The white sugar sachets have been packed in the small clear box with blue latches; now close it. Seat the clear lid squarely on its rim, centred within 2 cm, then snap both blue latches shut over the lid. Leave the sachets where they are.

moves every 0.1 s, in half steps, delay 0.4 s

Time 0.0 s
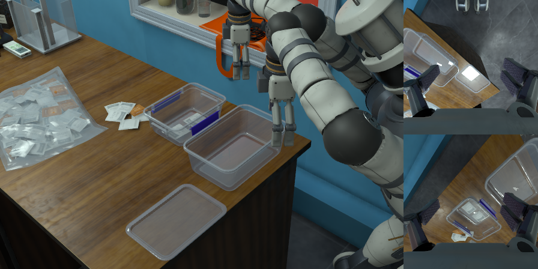C538 R519683568500600500503500400120e552623509 L533664469500600500503500400120e553624407

hold
R485502483
R461508459500496500500
R438512434500494500500
R428514423501492502500
R428514414499492502500e492528463
R430516407499492502493e494526464
R435516404497490503500e503510474
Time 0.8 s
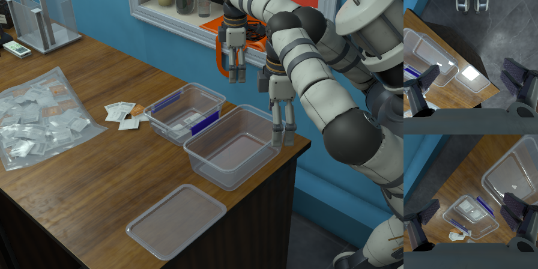C538 R514684563500600500504500400120e552624507 L533664469500600500503500400120e553624407

R439518401497488503492e511494487
R446516399497486505500e512488490
R449518394499486504492e511492489
R457516392497484505500e512492490
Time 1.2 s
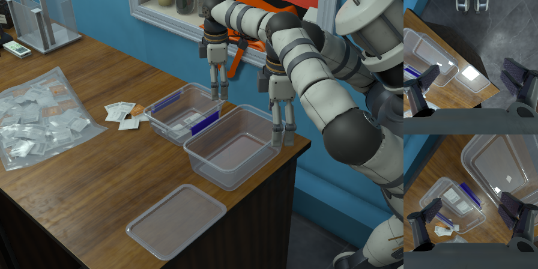C538 R499688544499600500510500401113e550630499 L533664469500600500503500400120e553624407

R465518389497482505491e509492493
R473520389497480505500e510492493
R479520388497480505489e509494493
R486522385495478505500e509494493
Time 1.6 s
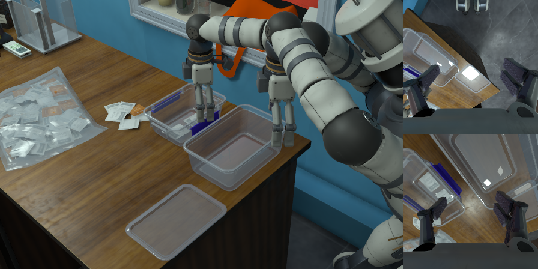C538 R489691524498600499520500402097e552629497 L533664469500600500503500400120e553624407

R495522387495476505500e508494492
R500518413497480503500e505488509
R502510454e498482536
Re492478558
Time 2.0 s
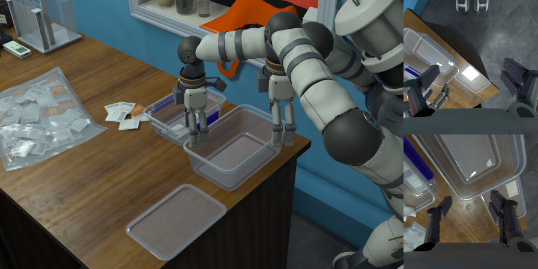C538 R485695505496600498531500405078e553628496 L533664469500600500503500400120e553624407

Re489482565
Re488486568
Re484496567
Re484502567
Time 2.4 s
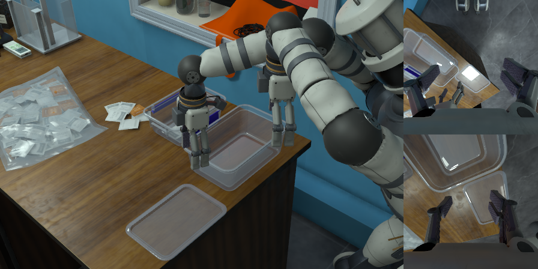C538 R485698490495600497541499409078e553625500 L533665469500600500503500400120e553624407

Re481510566
Re481516564
R500500500e479522560
Re479528558
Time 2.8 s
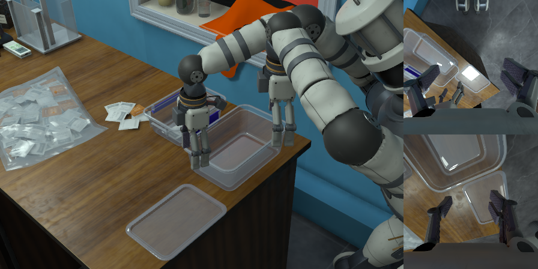C538 R485698490495600496541499409078e550624513 L533664469500600500503500400120e553624407

R501504481499494502488e478532541
R509516443499484502500e480530504
R518528408499472504472
R525534391497466505500
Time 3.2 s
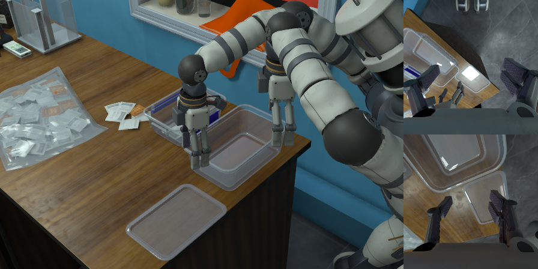C538 R485698490494600496541499409078e546628525 L533664469500600500503500400120e553624407

R533542397496462507478
R537550404496458507500
R535556424498462507500
R525560449497476503500
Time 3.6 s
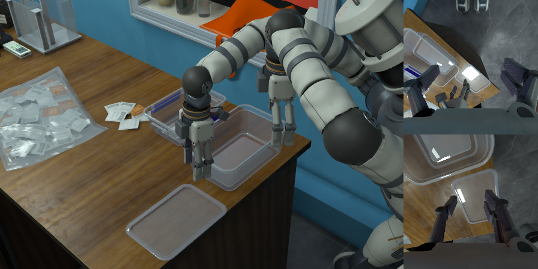C538 R488702476493600494554499416050e543632521 L533664469500600500503500400120e553624407

R514552477
R507532494
hold
hold
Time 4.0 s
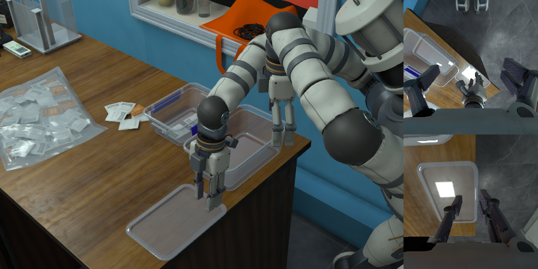C538 R494712460490599491572501431036e543635514 L533664469500600500503500400120e553624407

hold
R500518500
R502534499
R504546501e488524501
R502540501e490520501
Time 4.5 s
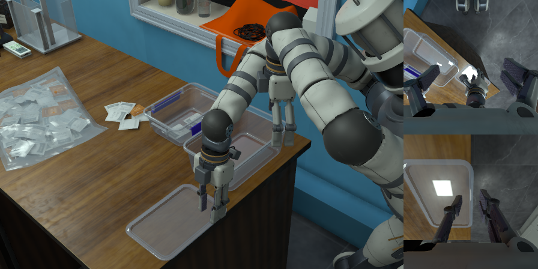C538 R495716460491599490573500431036e542636513 L533664469500600500503500400120e553624407

R503534503
R500520500
hold
hold
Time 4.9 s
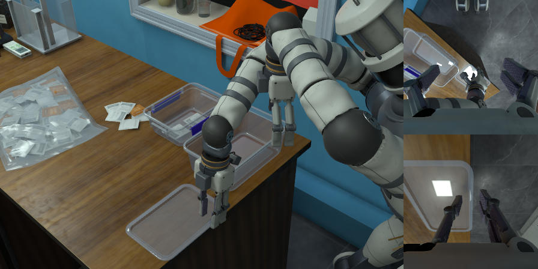C538 R495723460491599490573500431036e540640513 L533664469500600500503500400120e553624407

R500504500
hold
hold
R500502500
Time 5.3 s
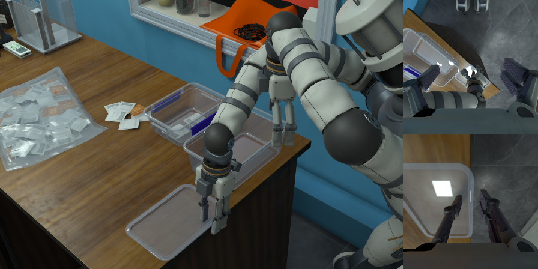C538 R495726460490599490572500431036e540641513 L533664469500600500503500400120e553624407

R500500500500500500471
hold
hold
R500500500
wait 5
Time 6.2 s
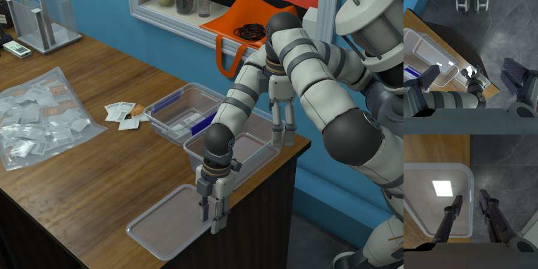C538 R495726460490599490572500431019e540640513 L533664469500600500503500400120e553624407

hold
R500470500
R501440502
R500406508
R500392515
R498382521
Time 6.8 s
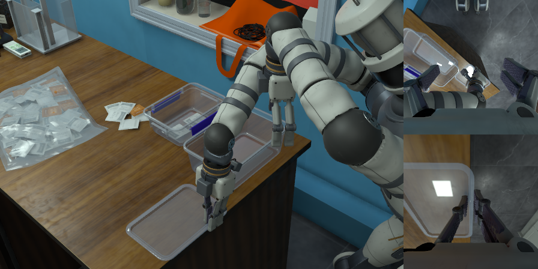C538 R495725460490599490573500431012e540640513 L533664469500600500503500400120e553624407

R499386532e521462531
R498390546
R499400563
R500414581
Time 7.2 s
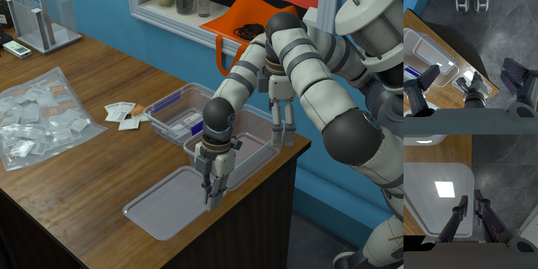C538 R495705462490599490572500431012e545631517 L533664469500600500503500400120e553624407

R500432596502500499500
R497454609
R497474615
R499494621502502501500e522502585
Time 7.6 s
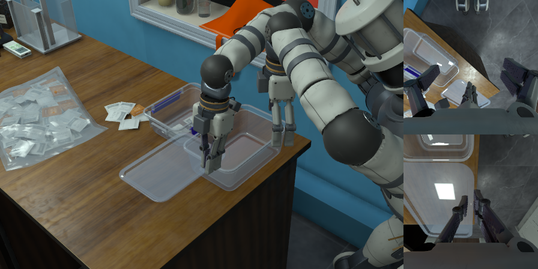C538 R495685473490599489573500431012e550623526 L533664469500600500503500400120e553624407

R499508623e518518593
R499520621e510536595
R497528621504500499500e511544590
R498534619e516540581
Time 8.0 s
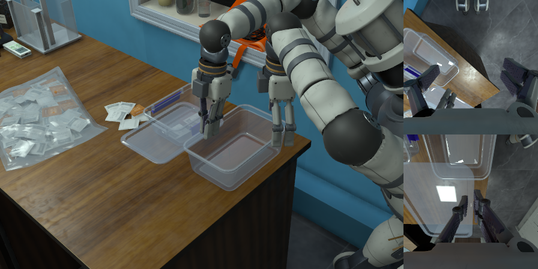C538 R495678492490599489573500431012e554621537 L533664469500600500503500400120e553624407

R498540617e522536571
R499542615e523542568
R499544615502502501500e523550566
R499544615e525546559
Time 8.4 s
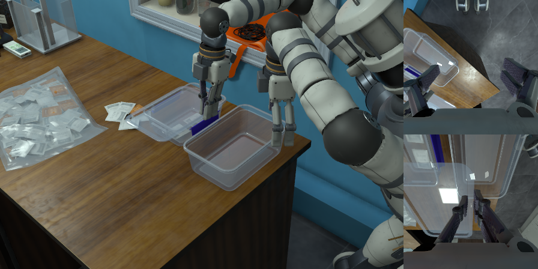C538 R495683518489599491572502431012e558628559 L533664469500600500503500400120e553624407

R499544613e524542549
R498536604e521534538
R498526590
R499514556
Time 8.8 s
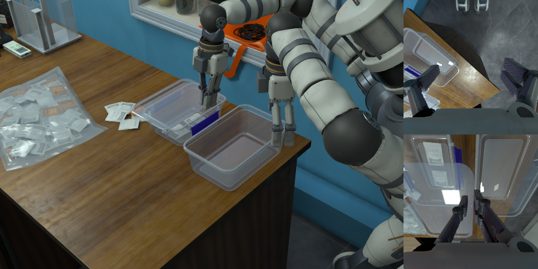C538 R494691540488599491572502431012e563637572 L533664469500600500503500400120e553624407

hold
R499502502
hold
R500500500
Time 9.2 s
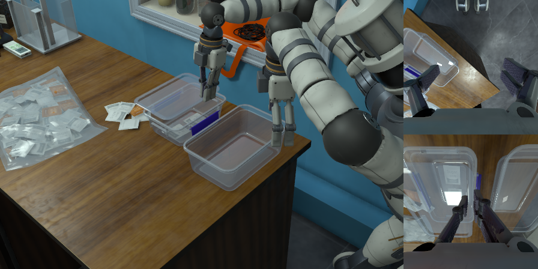C538 R494696558488599491572502430012e567642578 L533664469500600500503500400120e553624407

hold
hold
hold
hold
R516510500
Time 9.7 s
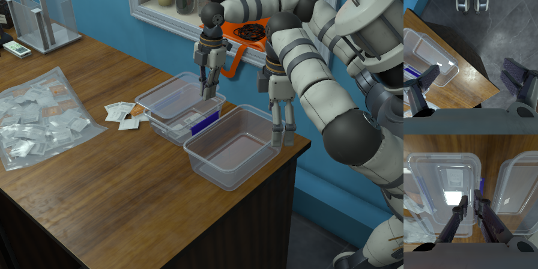C538 R494697558488599492572503430012e567642578 L533664469500600500503500400120e553624407

R531522500e524520526
R531532500e523530529
R519536501e512528520
R508532500
R502522499
R501516502
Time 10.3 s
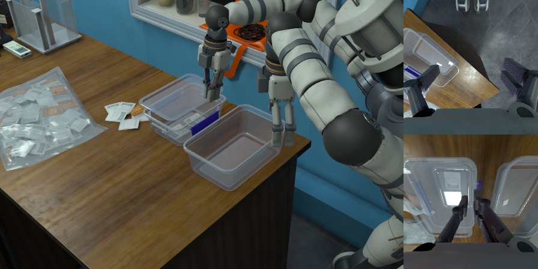C538 R498700558488599492572503430012e570645582 L533664469500600500503500400120e553624407

R501514502
R500510500
hold
hold
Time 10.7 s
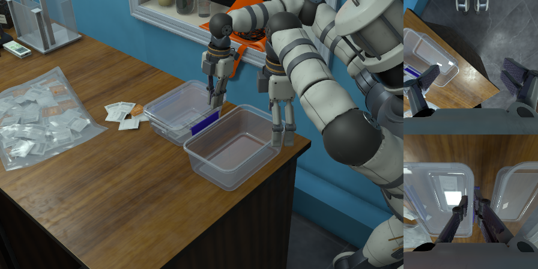C538 R499705558488599492572503430012e570648583 L533664469500600500503500400120e553624407

hold
R499502496500504500500
R498500494500508500500
R498500492500510500500
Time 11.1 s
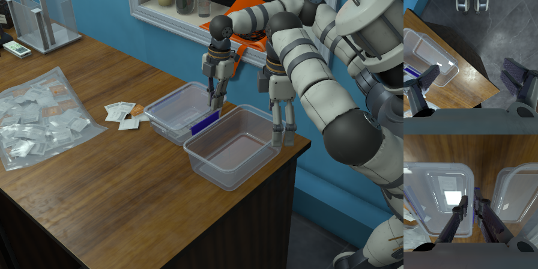C538 R500706558488599492572503430012e570648583 L533664469500600500503500400120e553624407

R498500492500510500500
hold
hold
hold
R500500500500500500510
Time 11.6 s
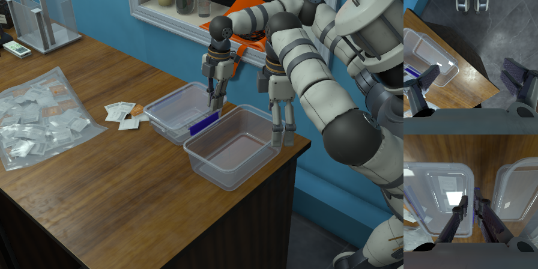C538 R499706557488599493568503427012e570648583 L533664469500600500503500400120e553624407

R500498500500500500511
hold
hold
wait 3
R500496500
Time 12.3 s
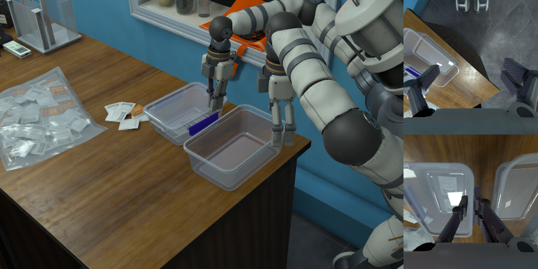C538 R499706556488599493567503426012e570647583 L533664469500600500503500400120e553624407

R499474502496506499500
R495452504489516497512
R493448504477532492500
R494458502465546487522
R492468502458554485500
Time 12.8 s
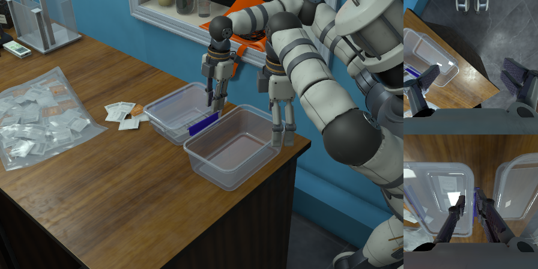C538 R499705556488599493567503426023e570647583 L533664469500600500503500400120e553624407

R489470505456556483514
R483472507456556483500
R480474510458556485509
R479476512458554485500
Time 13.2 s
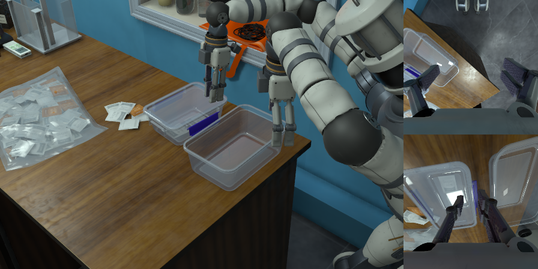C538 R498697557490598481552489415040e570645582 L533664469500600500503500400120e553624407

R478476517458554485509
R474478520458556485500
R474478524459556487508e504522513
R472480527459556487500e509528516
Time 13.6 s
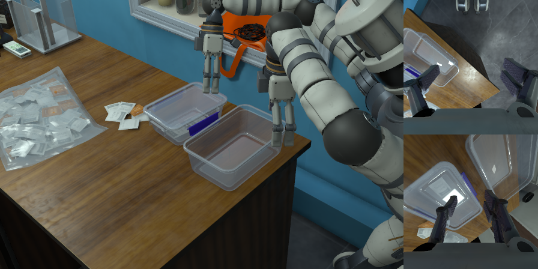C538 R495690559488588455510455411063e569648582 L533664469500600500503500400120e553624407

R469482531459554487500e510522512
R471488537458556485500e513524515
R473492543458556485500e521524517
R478496546456556485500e529524521
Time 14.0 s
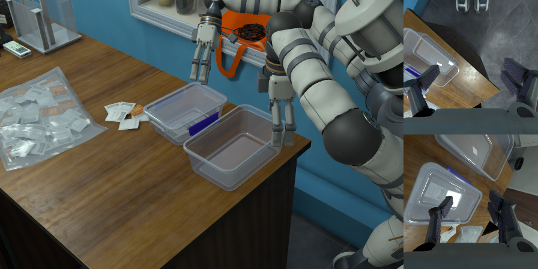C538 R490686563476574438473433431080e570652584 L533664469500600500503500400120e553624407

R478500548456556485500
R480506547458556485500
R483508549459556487500
R484518548459556487500
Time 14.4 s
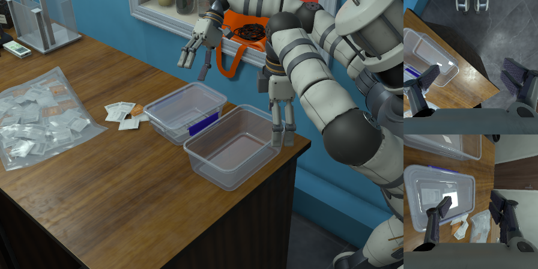C538 R484683570458559431446423467080e573656587 L533664469500600500503500400120e553624407

R488526545461552486500
R490540538468542488500
R494546529477530492500
R496534516489516497500
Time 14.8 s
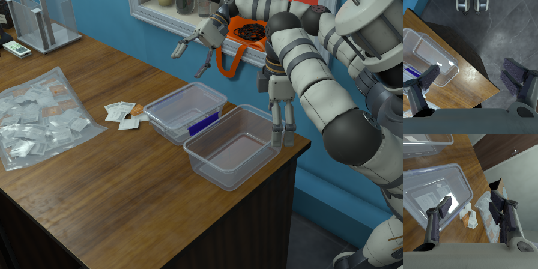C538 R481684579437545436434426513080e580661591 L533664469500600500503500400120e553624407

R500516506
hold
hold
hold
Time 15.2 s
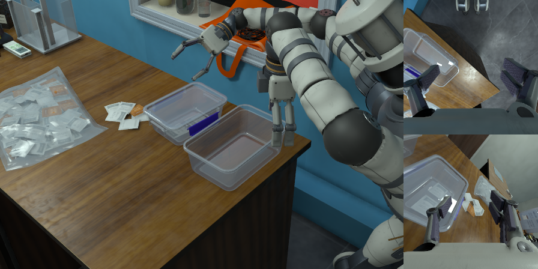C538 R479692586425537446437437545080e585665593 L533664469500600500503500400120e553624407

R479498521512494507500
R461498540525488516500
R457504545539480527500
R467512536547476534500
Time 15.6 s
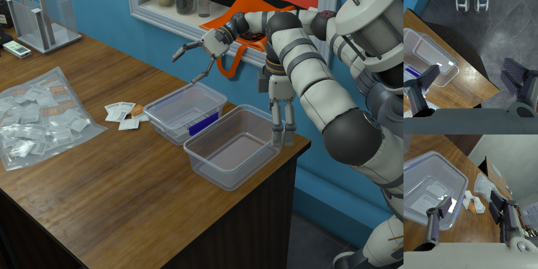C538 R479693587424537447437437545080e586665594 L533664469500600500503500400120e553624407

R481522522552474537500
R492534508552476537500
R502554493547478533500
R510570483539482527500
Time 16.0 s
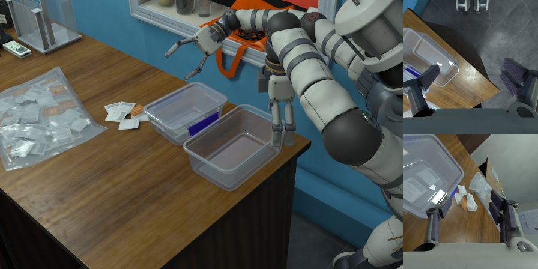C538 R472693594425538446444420522080e572665588 L533664469500600500503500400120e553624407

R508572477523490516500
R503562474
R494546471
R485528469
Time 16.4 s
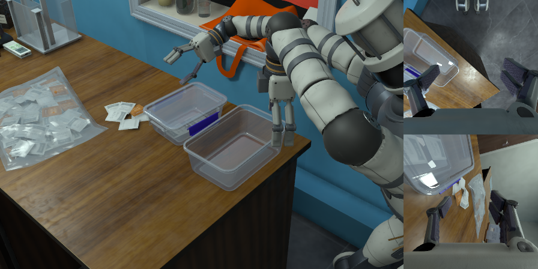C538 R472701594425538446461408490080e569668587 L533664469500600500503500400120e553624407

R482512472
R486504479
R490494493502498501500
R490488503
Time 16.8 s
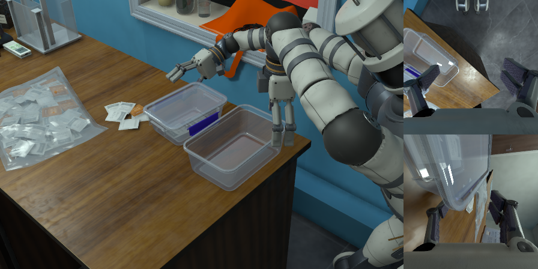C538 R471713588424537447466407483080e572672588 L533664469500600500503500400120e553624407

R488486510503500503500
R489486512503502503500
R490484509505500503500
R490480509505500503500
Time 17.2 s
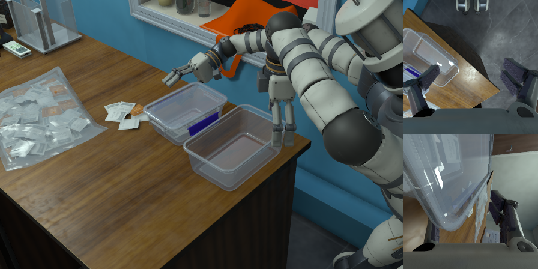C538 R469712586424538446467407482080e571672588 L533664469500600500503500400120e553624407

R492480508
R495480505
R499480502
R500480500
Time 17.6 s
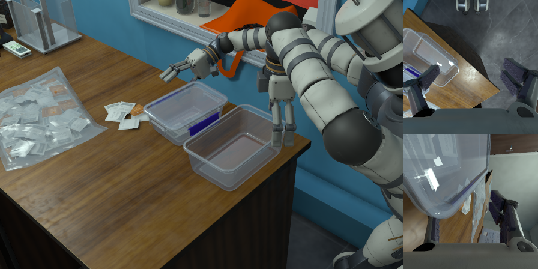C538 R466709588424538448468407479080e568671586 L533664469500600500503500400120e553624407

R500482500
R502482499
R500470500492504492500
R498454501479510483495
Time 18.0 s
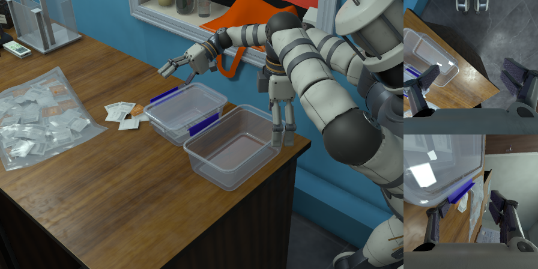C538 R466706589423538448469407479080e567670586 L533664469500600500503500400120e553624407

R496452501465518472500
R497464503456524462491
R496476501451526458500
R496484501449526458488
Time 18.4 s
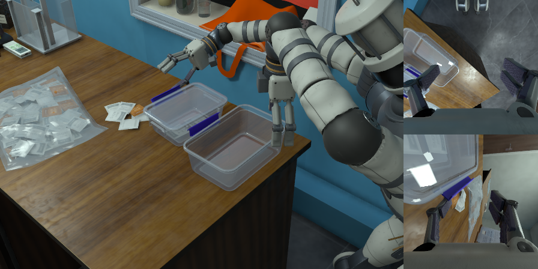C538 R466699589424538448464408486080e568667586 L533664469500600500503500400120e553624407

R499492498449526458500
R501496498448528456497
R503502495449526458500
R505504495449526458500
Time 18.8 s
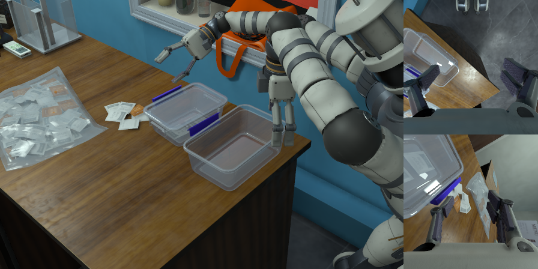C538 R465694589426542448442422521068e566663584 L533664469500600500503500400120e553624407

R507510494449526458500
R508510492449528458500
R507514490449528458500
R509518489448526456497
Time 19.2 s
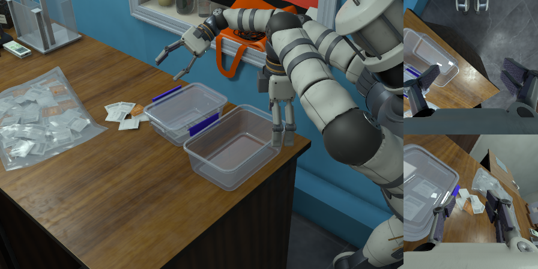C538 R466694588428544446430454555065e563662582 L533664469500600500503500400120e553624407

R511524487448526456500e499512504
R511528488451526458500
R511536488454524463500
R509544489460520470497
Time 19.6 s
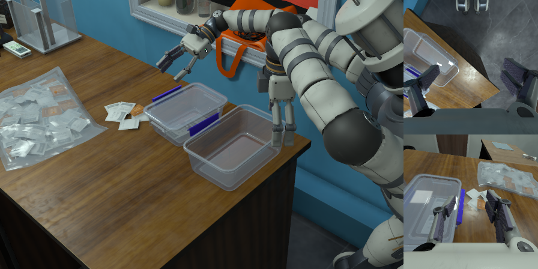C538 R467696586431545443436498576065e563662582 L533664469500600500503500400120e553624407

R508548492476512480500
R507542494491506490478
R505526496499500498500
hold
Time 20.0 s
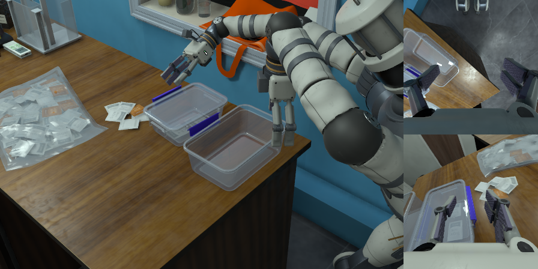C538 R469702584433544440451533580059e564664583 L533664469500600500503500400120e553624407

hold
R500500500503498503500
R501496498517490516500
R503492497533480528500
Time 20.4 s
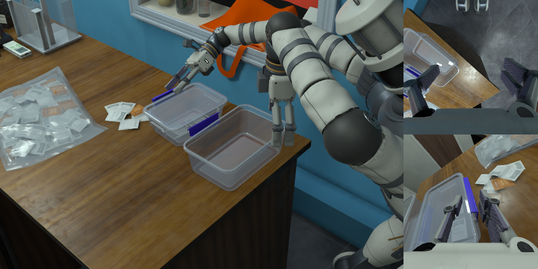C538 R470708583434544440456542579037e565667584 L533664469500600500503500400120e553624407

R505490495539474537500
R507490494539474535473
R505494495528480527500
R503496495519488517500
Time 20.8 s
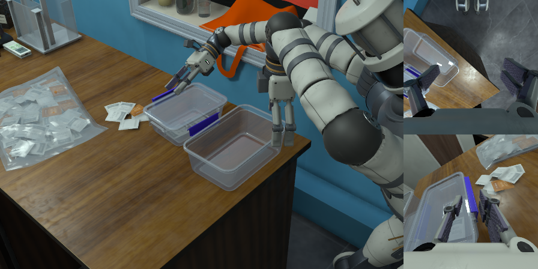C538 R470708583433544440450534580036e565667584 L533664469500600500503500400120e553624407

R501500498508494508500
hold
hold
hold
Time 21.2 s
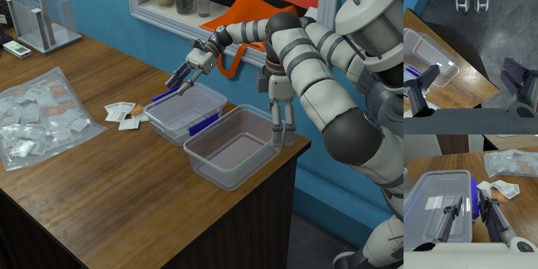C538 R471707582433544440434504575036e568666586 L533664469500600500503500400120e553624407

hold
hold
hold
R495502504500498500504
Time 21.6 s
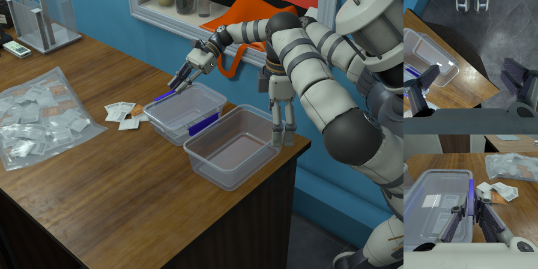C538 R472706582433544440433500574015e568666586 L533664469500600500503500400120e553624407

R490502507
R486502510500496500500
R486502508
hold
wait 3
